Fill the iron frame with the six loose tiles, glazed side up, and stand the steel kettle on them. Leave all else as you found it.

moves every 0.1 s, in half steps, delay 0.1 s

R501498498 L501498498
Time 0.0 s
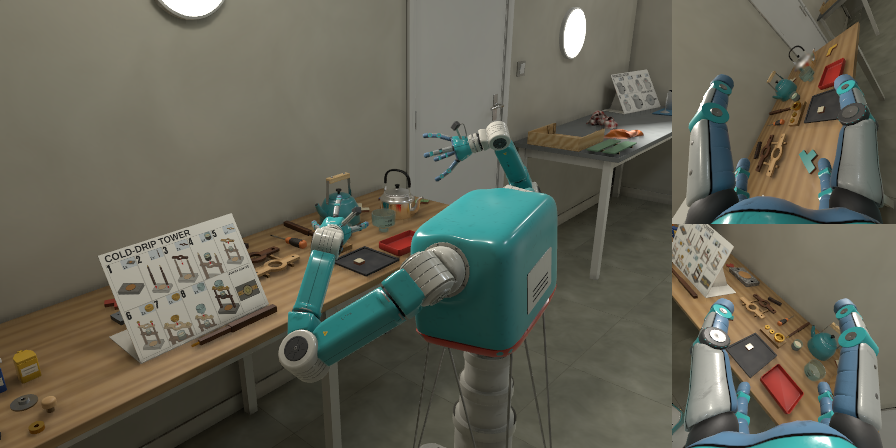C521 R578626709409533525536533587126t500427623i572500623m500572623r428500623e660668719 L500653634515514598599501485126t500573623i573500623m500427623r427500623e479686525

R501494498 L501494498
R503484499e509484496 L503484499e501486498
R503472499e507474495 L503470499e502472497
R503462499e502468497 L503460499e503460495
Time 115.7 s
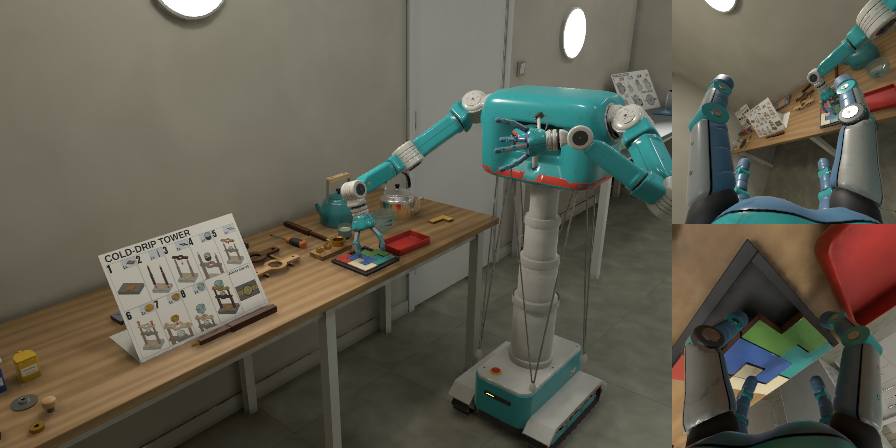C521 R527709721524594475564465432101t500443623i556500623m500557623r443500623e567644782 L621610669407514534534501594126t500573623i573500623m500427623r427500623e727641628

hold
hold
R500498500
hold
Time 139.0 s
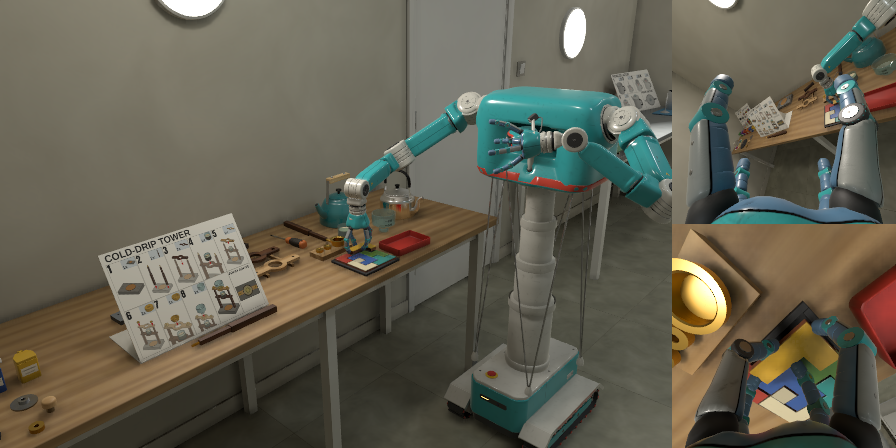C521 R517710732500600500567500426023t500484624i547500623m500520623r450500623e560644789 L616610664407514534535501594126t500573623i573500623m500427623r427500623e721641622

Ri476504495r525504496
Ri476504495r525504496
R500496500i476504495r525504496
R500498500i476504495r525504496
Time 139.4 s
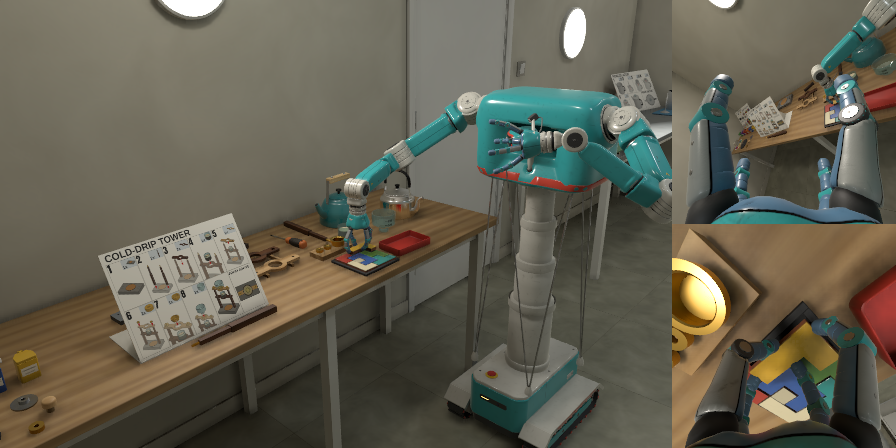C521 R517710732500600500567500426023t500484624i547500623m500520623r450500623e560644789 L616610664407514534535501594126t500573623i573500623m500427623r427500623e721641622

Ri476504495r525504496
R501500503i476504495r525504496
R501502503i476504495r525504496
R502502501i476504495r525504496
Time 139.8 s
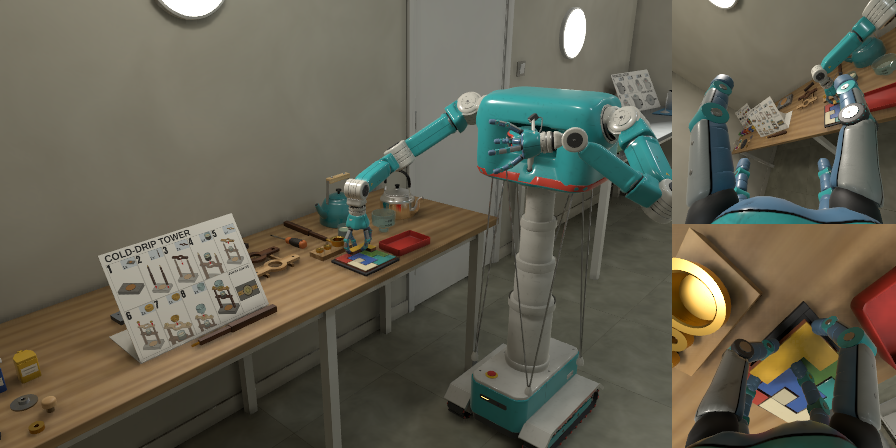C521 R517710732500600500567500426023t500484624i547500623m500520623r450500623e560644789 L616610664407514534535501594126t500573623i573500623m500427623r427500623e721641622

R503500499i476504495r525504496
Ri476504495r525504496
Ri476504495m499476488r525504496
Ri476504495m499476488r525504496
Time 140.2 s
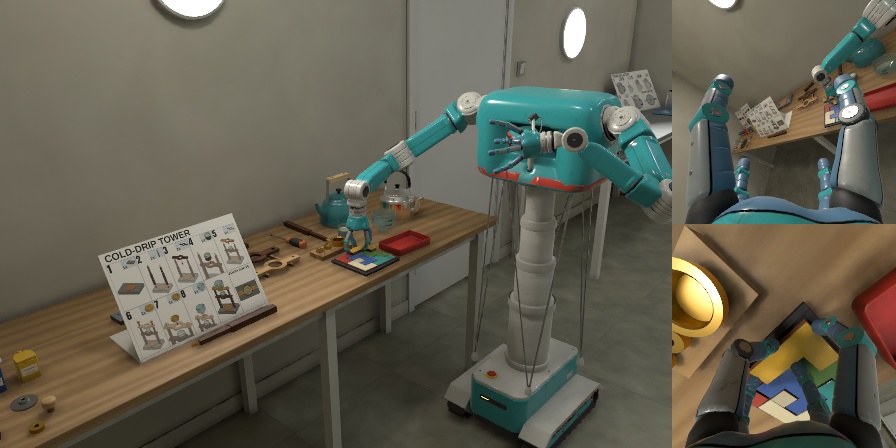C521 R517711732500600500567500426023t500484624i547500623m500520623r450500623e561645788 L616610664407514534535501594126t500573623i573500623m500427623r427500623e721641622

Ri476504495r525504496
R500498500t500508496i486502498m500486494r514502499
R500496500t500501500i499500500m500499500r501500500
Rt500499500i501500500m500501500r499500500
Rt500498500i502500500m500503500r498500500
R500494500t500497499i503500500m500503499r497500500
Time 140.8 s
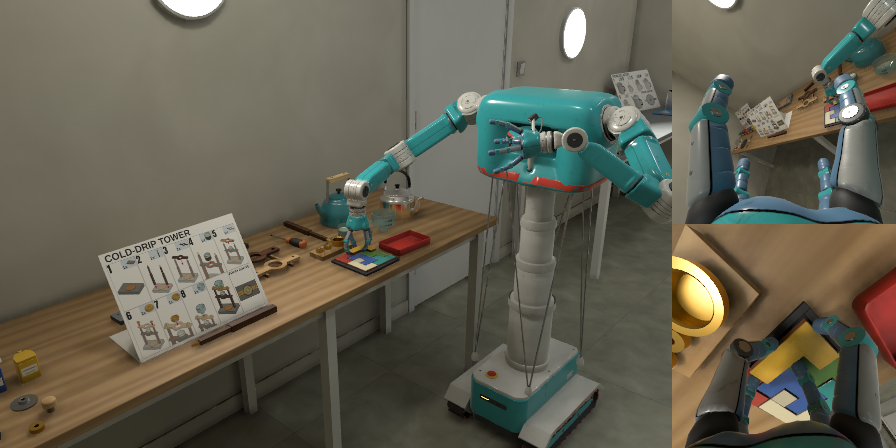C521 R517711732500600500567500426027t500482624i548500623m500521624r449500623e561645788 L616610664407514534535501594126t500573623i573500623m500427623r427500623e721641622

R500490500t500490499i507500500m500510499r493500500
R502476501t500475499i515500500m500522499r485500500
R502450501t500469500i521500500m500528500r481500500
R501434503t500472500i518500500m500526500
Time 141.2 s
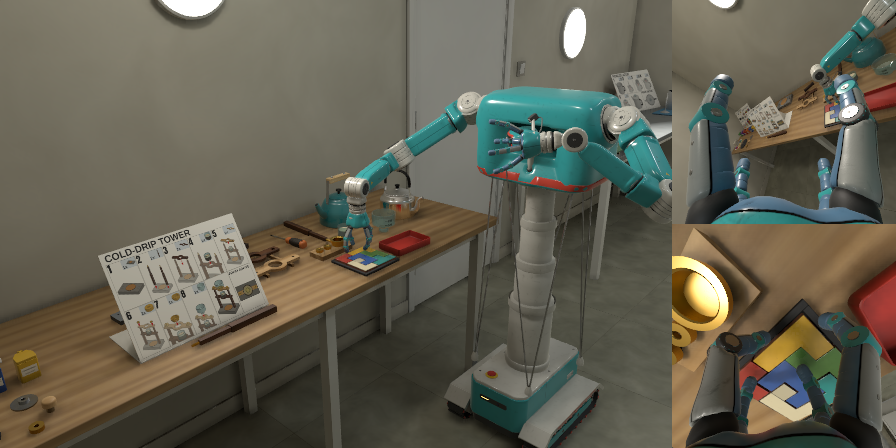C521 R517707732500600500567500426056t500465624i558500624m500535623r438500624e560644789 L616610664407514534535501594126t500573623i573500623m500427623r427500623e721641622

R500434500
R500448500i501500500
R500464500i496500500r501500500
R501480503i494500500r504500500
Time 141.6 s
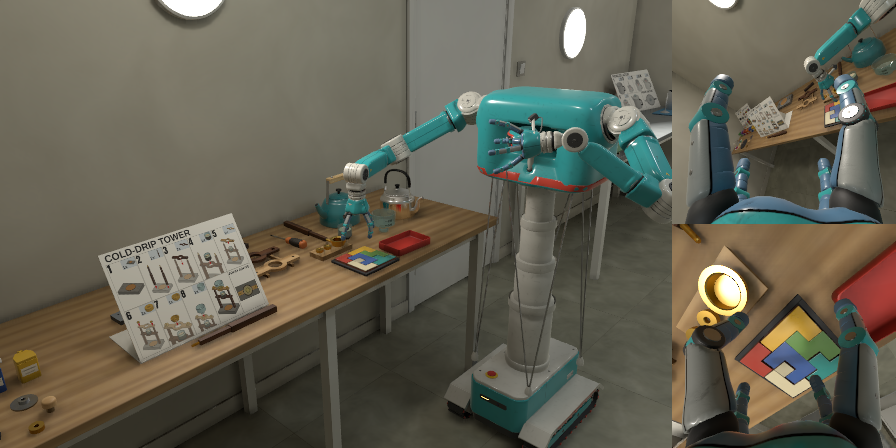C521 R517695732500600500567500426098t500444624i571500623m500555623r427500623e557639792 L616610664407514534535501594126t500573623i573500623m500427623r427500623e721641622

R502490501i494500500r506500500
Ri494500500r506500500
Ri493500500r506500500
Ri493500500r506500500
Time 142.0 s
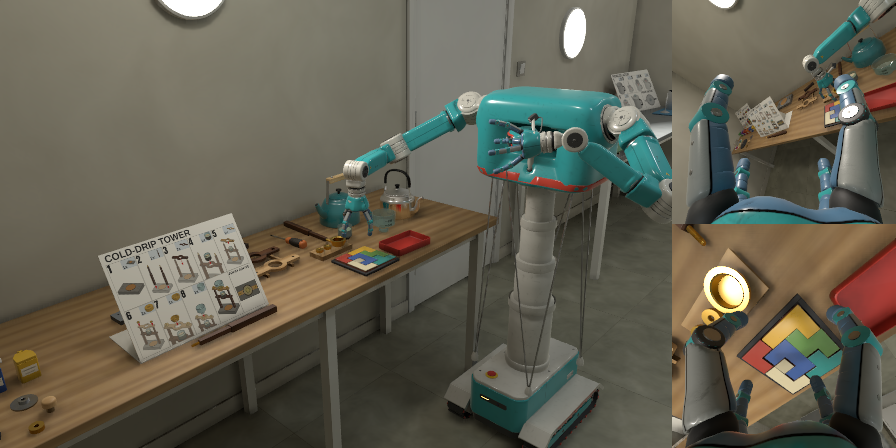C521 R517693732500600500567500426099t500443623i563500624m500556623r434500623e557638792 L616610664407514534535501594126t500573623i573500623m500427623r427500623e721641622

Ri494500500r506500500
Rr506500500
Rr505500500
hold
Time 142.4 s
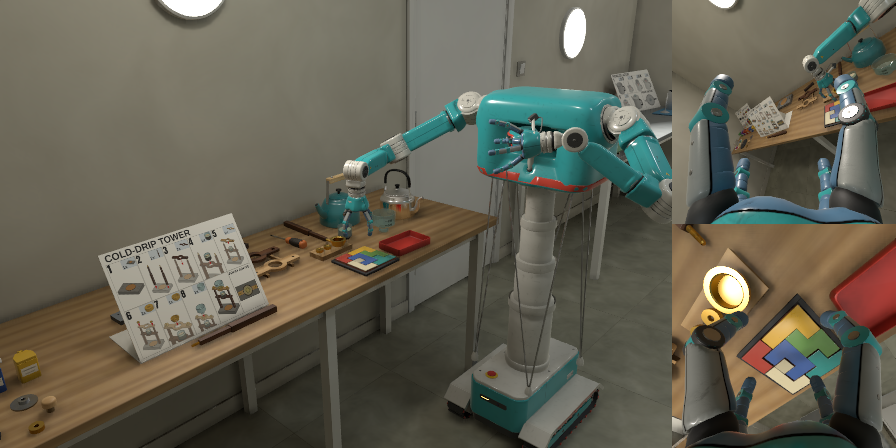C521 R517694732500600500567500426099t500443624i557500624m500556623r441500623e557638792 L616610664407514534535501594126t500573623i573500623m500427623r427500623e721641622

R499484509496488502500t500505500i494500500m500493500r505500500
R496456523492462507500t500510500i489500500m500488500r511500500
R494432535489444512500t500510500m500488500r511500500
R493426540488436516500t500508500i489500500m500488500r511500500
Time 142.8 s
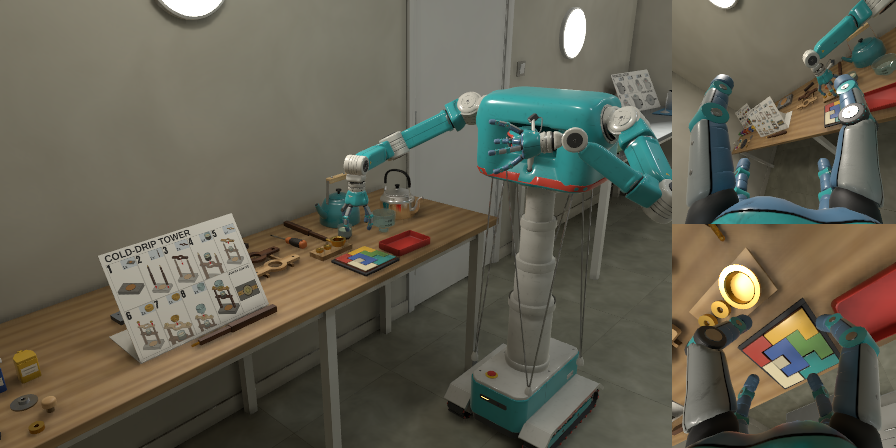C521 R516687735496600496580500440085t500450624i550500624m500548623r449500623e556637797 L616610664407514534535501594126t500573623i573500623m500427623r427500623e721641622

R493426540490434517500t500505500i489500500m500488500r511500500e499468571
R492428539492436518500t500504500i488500500m500488500r512500500
R492428539494436519500t500505500i489500500m500495500r512500500
R493430540494438522500t500511500i494500500m500495500r505500500
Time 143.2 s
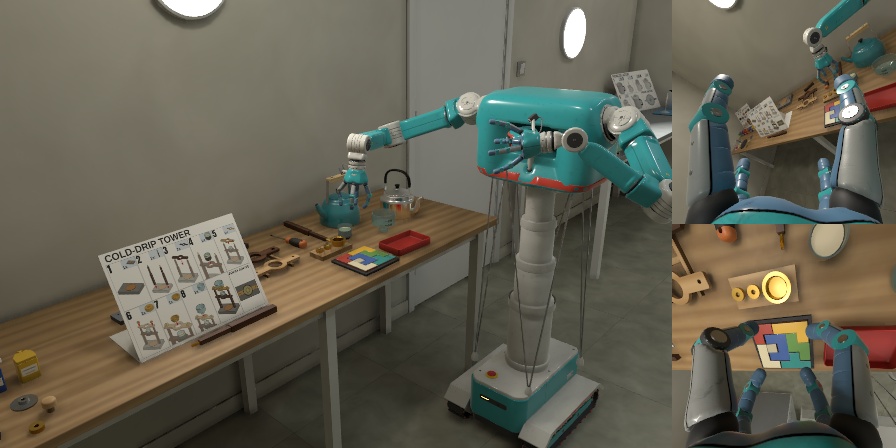C521 R514672743486598484598511485065t500457624i538500624m500535623r462500624e556629813 L616610664407514534535501594126t500573623i573500623m500427623r427500623e721641622

R494434543496438523500t500506499i498500499m500498499
R492444546498438524500t500505499i491500498m500490498r508500498
R490452550498438527500t500503500i498500500m500499500r503500500
R491460552499440530500t500504499i494500498m500495499r506500498
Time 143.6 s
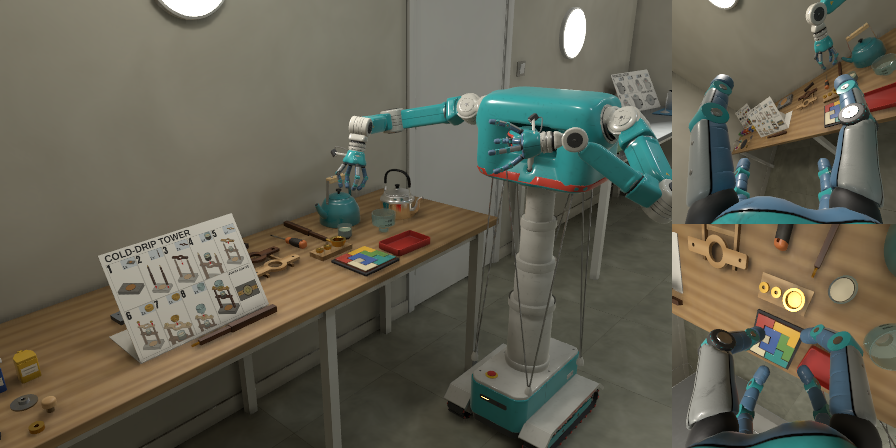C521 R512658752478594474590530530052t500465623i531500623m500530622r469500623e558619827 L616610664407514534535501594126t500573623i573500623m500427623r427500623e721641622

R489464556503440532500t500511497i487500496m500488496r513500496e536456567
R489468560504442532500t500502500i502500500m500502500r498500500e539454561
R489472560503444534500t500499501e542450559
R490472559507444536500e545456554
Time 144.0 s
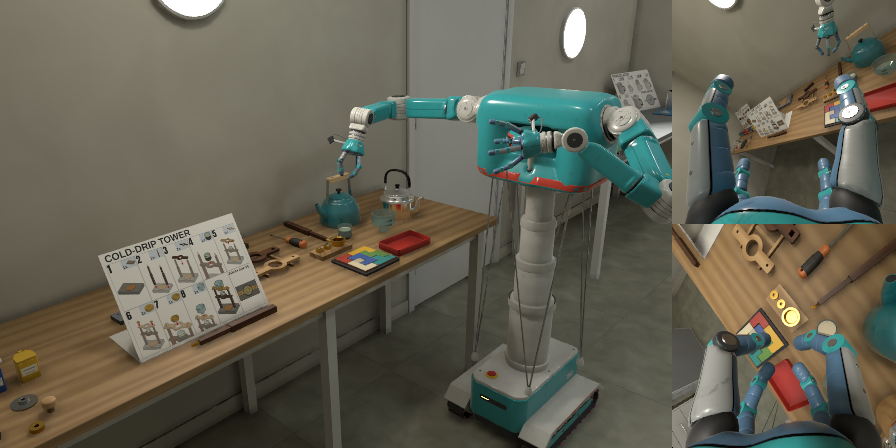C521 R509651764469588463558548566041t500471622i525500621m500525621r474500621e566609842 L616610664407514534535501594126t500573623i573500623m500427623r427500623e721641622

R491472557509444537500m500504501r496500501e545478546
R491474557509444540500m500502501e543512545
R491476557510450538500e543536541
R491476552510456535500e538538534
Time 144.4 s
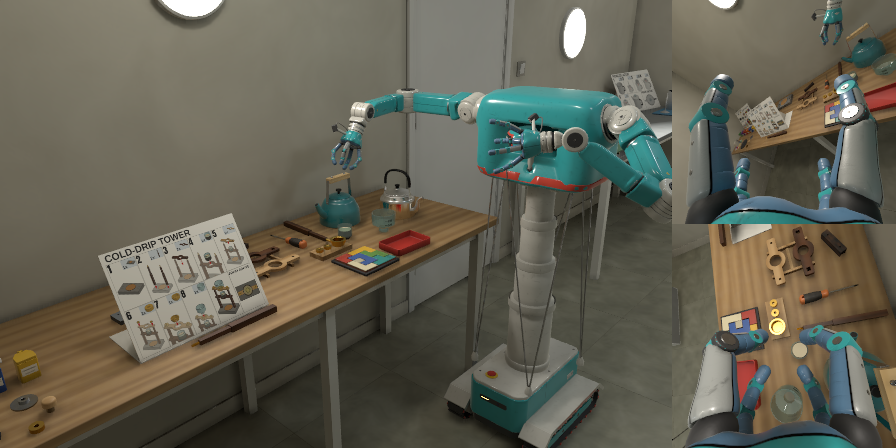C521 R507645776461580454511554584050t500469623i531500623m500531623r468500623e576604853 L616610664407514534535501594126t500573623i573500623m500427623r427500623e721640622

R493480540508466530500e528532520
R495488525507478520500
R497492514505488512500
hold
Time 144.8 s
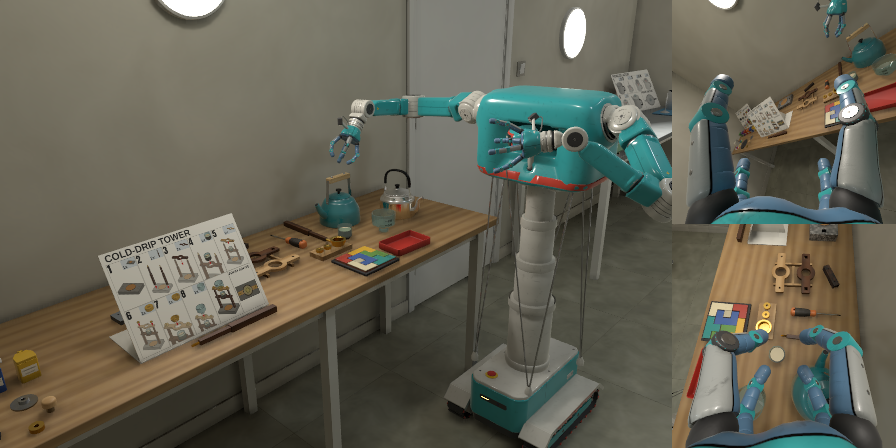C521 R505642784457574449482548586050t500469623i531500623m500532623r468500623e582611858 L616609664407514534535501594126t500573623i573500623m500427623r427500623e721640623

R501496503
R502496501500500500500
hold
B498500500
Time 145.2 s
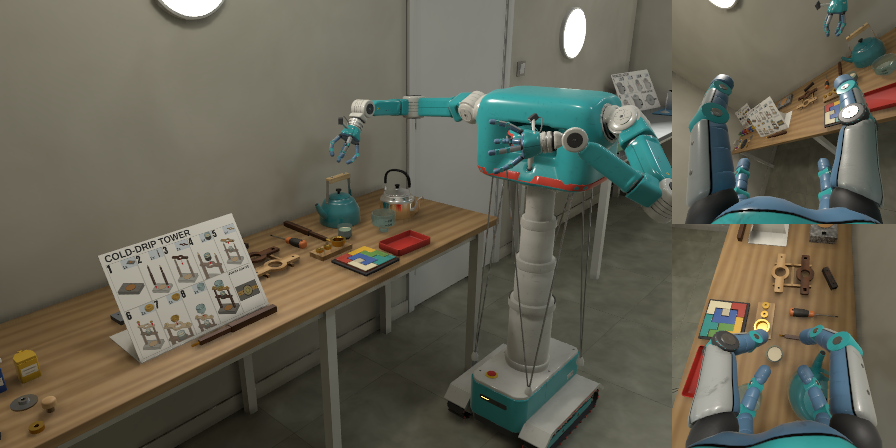C521 R505641784456574449480548586050t500469623i531500623m500532623r468500623e583611859 L616610664407514534535501594126t500573623i573500623m500427623r427500623e721640623

B492500500
B483500500
R504496505 B473500500
B464500500
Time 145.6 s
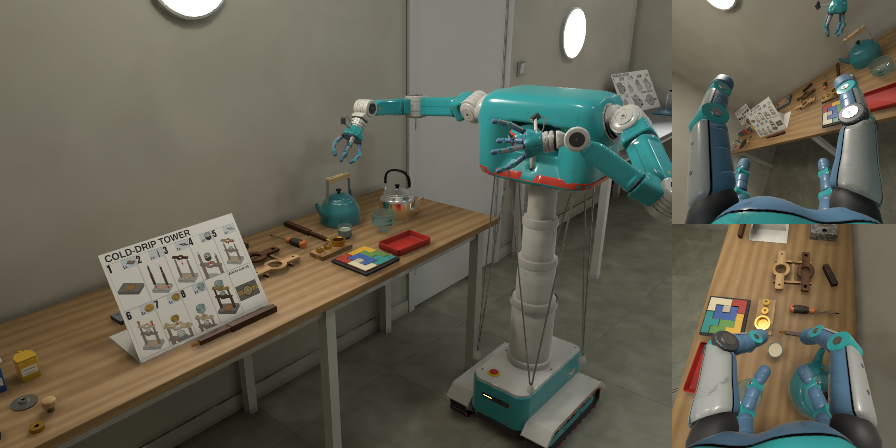C521 R509642787456574449480548586050t500469623i531500623m500532623r468500623e586611861 L619610667407514534535501594126t500573623i573500623m500427623r427500623e724640625

B456500500
B448500500
B442500500
B438500499
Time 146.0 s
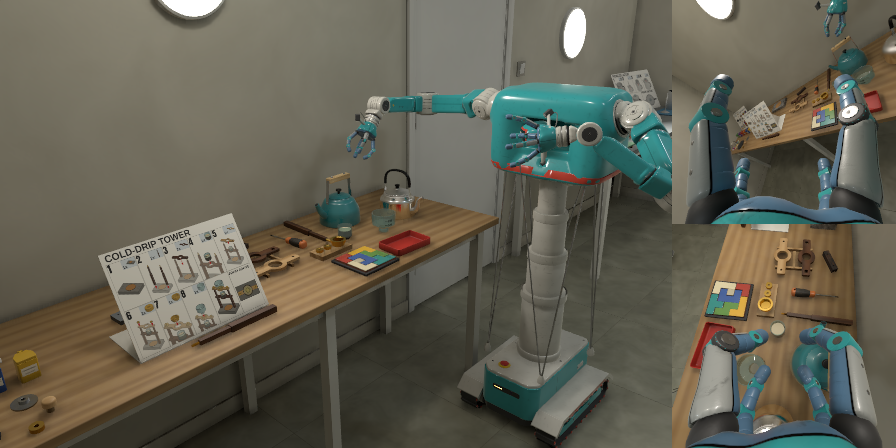C521 R524642802456574449480548586050t500469623i531500623m500532623r468500623e599611875 L635610682407514534535501594126t500573623i573500623m500427623r427500623e738640638

B435500499
B432500499
B433500499
B434500499
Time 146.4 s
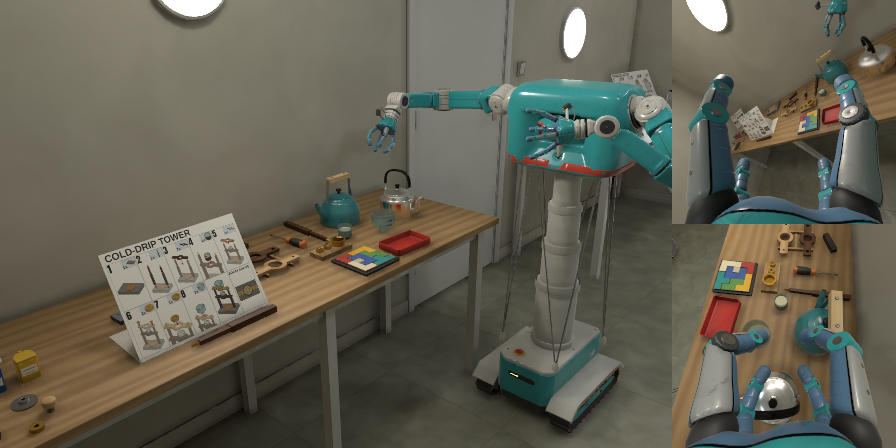C521 R545642822456574449480548586050t500469623i531500623m500532623r468500623e620611894 L656610702407514534535501594126t500573623i573500623m500427623r427500623e759640658

B437500499
B441500499
B448500499
B455500499
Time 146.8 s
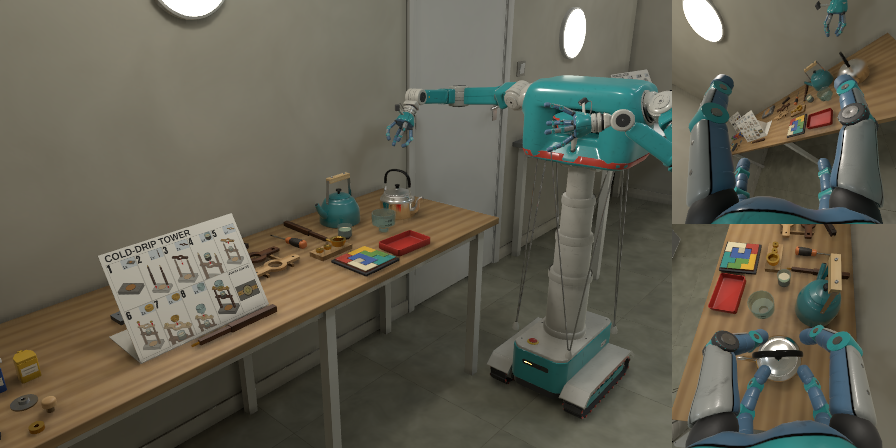C521 R565641841456574449480548586050t500469623i531500623m500532623r468500623e640611913 L676609721407514534535501594126t500573623i573500623m500427623r427500623e779640677

B463500499
B472500499
B481500499
hold
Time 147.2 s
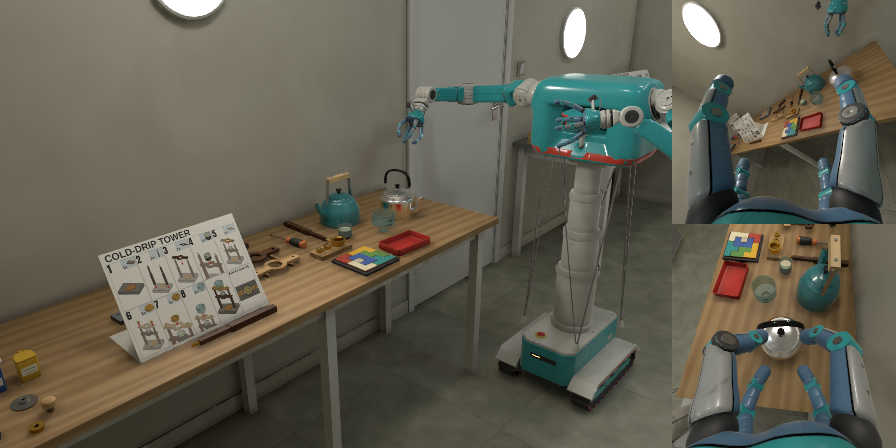C521 R576641851456574449480548586050t500469623i531500623m500532623r468500623e653611925 L686609731407514534535501594126t500573623i573500623m500427623r427500623e791640689

hold
hold
hold
hold
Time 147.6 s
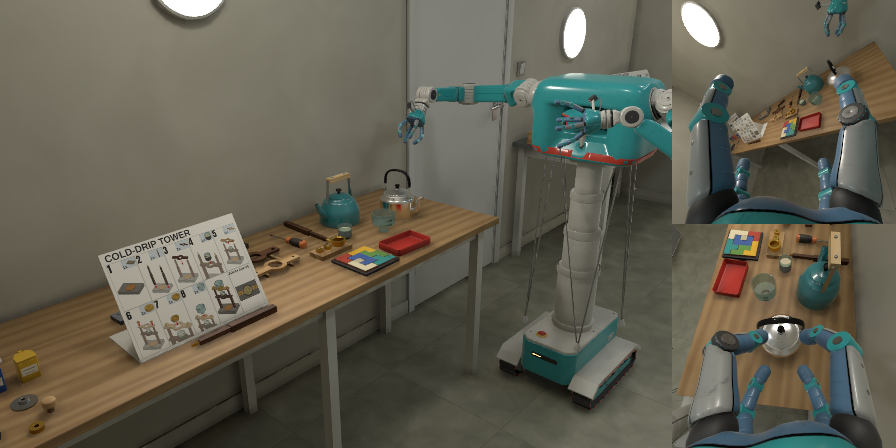C521 R576642852456574449481548586050t500469623i531500623m500532623r468500623e654611926 L686610731407514535535501594126t500573623i573500623m500427623r427500623e792640690

R492520486500498500500 B500500500
R478546469500496500500
R474552465500496500500
R476552466500496500500
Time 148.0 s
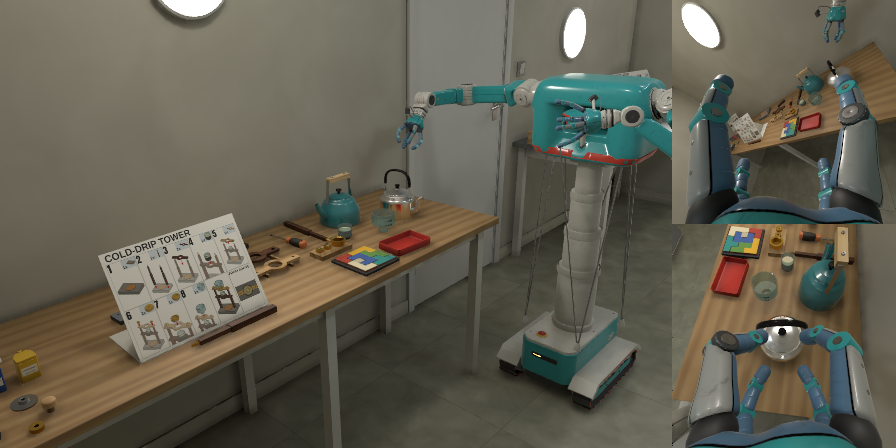C521 R573648848457574448479548585050t500469623i531500623m500532623r468500623e652612924 L687610732407514535535501594126t500573623i573500623m500427623r427500623e792640690

R479552465499496502500
R478552466499496502500
R476552466
R476550466500498500500
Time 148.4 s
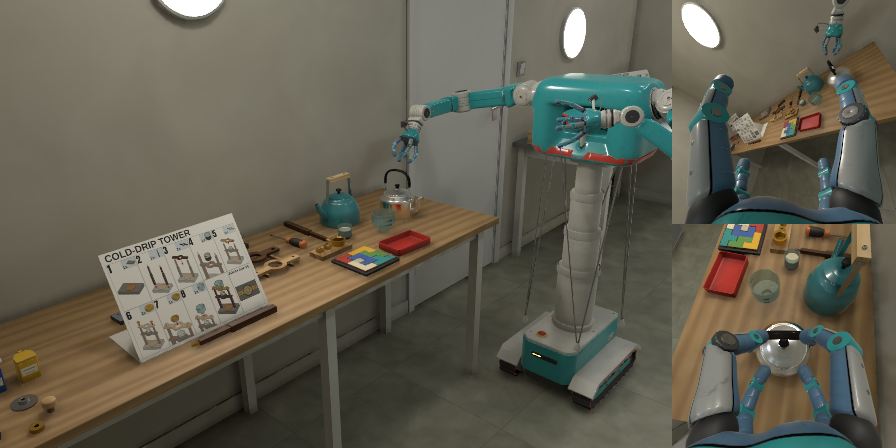C521 R568660840458574447477548585050t500469623i531500623m500532623r468500623e645618917 L687610732407514534535501594126t500573623i573500623m500427623r427500623e792640690

R478544466500498500500
R482536471
R489526480
R493514489
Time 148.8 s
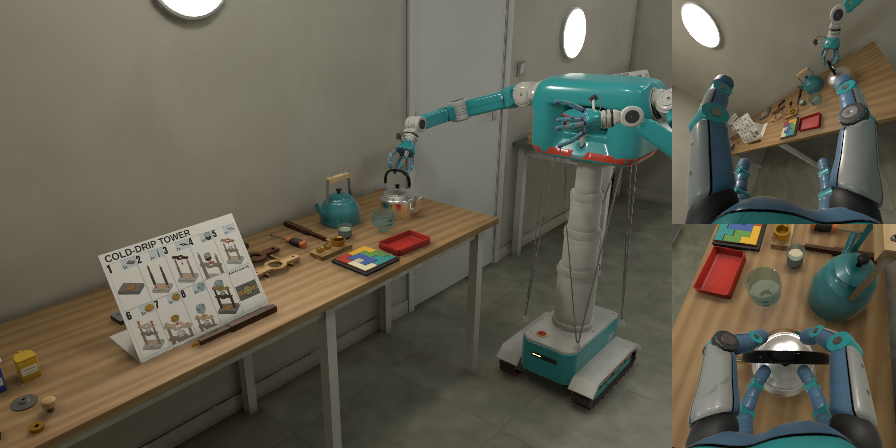C521 R563670833459574446476548584050t500469623i531500623m500532623r468500623e641626909 L687610732407514535535501594126t500573623i573500623m500427623r427500623e792640690

R495510493
R495508493500498500500
R496506495
hold
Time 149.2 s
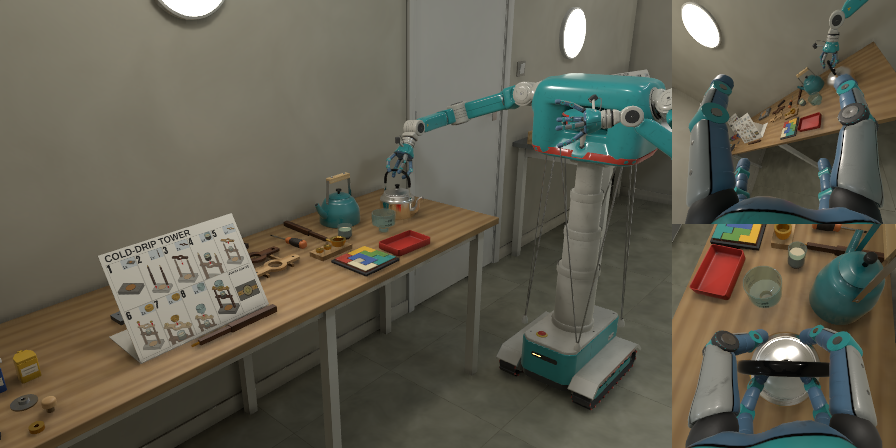C521 R561673831459574446476548584050t500469623i531500623m500532623r468500623e640629906 L687610732407514535535501594126t500573623i573500623m500427623r427500623e792640690

hold
hold
Rt500504500i496500500m500495500r505500500
hold
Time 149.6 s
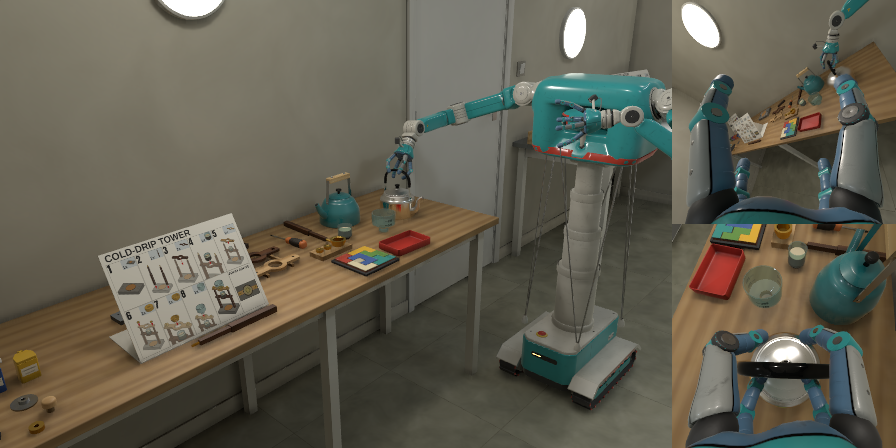C521 R561673831459574446475548584050t500469623i531500623m500532623r468500623e639630905 L687610732407514535535501594126t500573623i573500623m500427623r427500623e792640690

Rt500505500m500495500
Rt500504500i496500500m500495500r505500500
Rt500504500i496500500m500495500r505500500
Rt500504500m500495500
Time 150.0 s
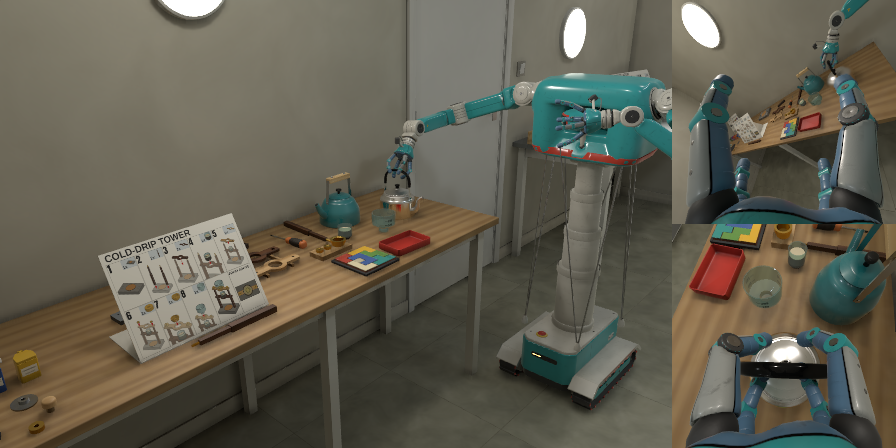C521 R561673831459574446475548584038t500474623i527500623m500526623r474500623e639630905 L687610732407514535535501594126t500573623i573500623m500427623r427500623e792640690

Rt500504500i496500500m500495500r505500500
Rt500504500i496500500m500495500r505500500
Rt500504500i496500500m500495500r505500500
Rt500504500i496500500m500495500r505500500
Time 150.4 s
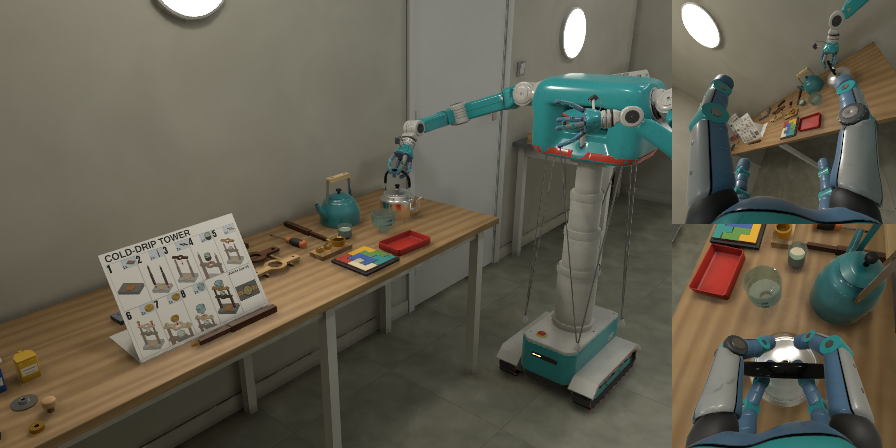C521 R561673831459574446475548584028t500479623i522500623m500520623r479500623e639630905 L687610732407514535535501594126t500573623i573500623m500427623r427500623e792640690

Rt500504500i496500500m500494500r505500500
Rt500504500i496500500m500494500r505500500
Rt500504500i496500500m500494500r505500500
Rt500504500i496500500m500494499r505500500
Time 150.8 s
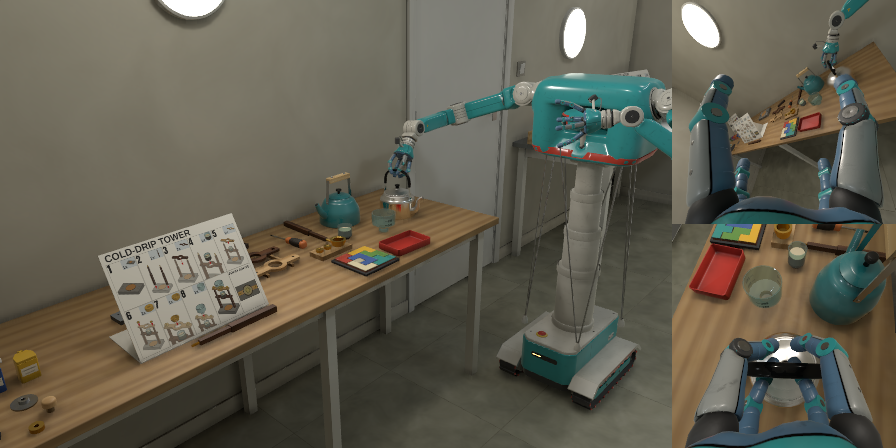C521 R561673831459574446475548584017t500484623i518500623m500514624r485500623e639630905 L687610732407514535535501594126t500573623i573500623m500427623r427500623e792640690

Rt500504500i496500500m500494499r505500500
Rt500504500i496500500m500494500r505500500
Rt500505500i496500500m500495500r506500500
Rt500505500i495500500m500495500r506500500
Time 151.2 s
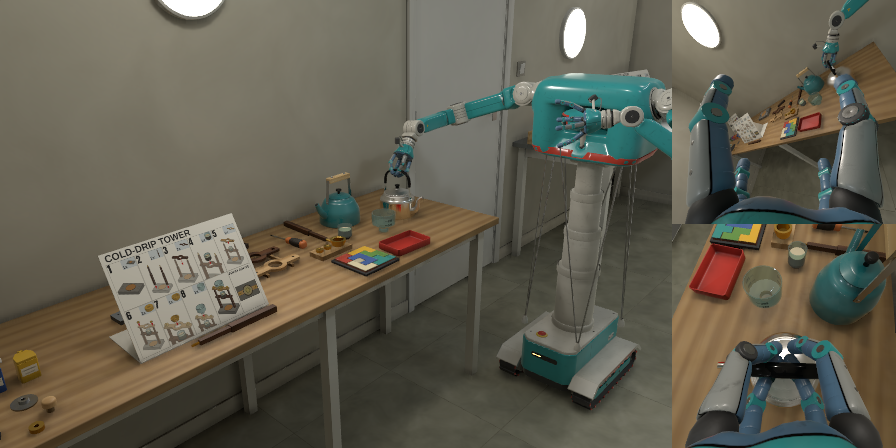C521 R561673831459574446475548584006t500489623i514500623m500508623r490500624e639630905 L687610732407514535535501594126t500573623i573500623m500427623r427500623e792640690

Rt500505500i495500500m500495499r506500499
Rt500505500i495500500m500496499r506500499
Rt500505500i495500500
Rt500502499i494500499m500497498
